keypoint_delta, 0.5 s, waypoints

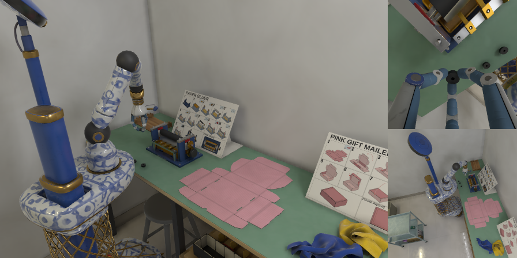R -334 770 1671, -1 100 1, -49 0 -87, 19, tips 0 -17 146, 15 10 146, -15 8 147. Base. Camera 915, -2 43 90, 100 6 0

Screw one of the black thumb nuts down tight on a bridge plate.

R562474521492499486509499509t500509496i489495495m513493493 B500500500
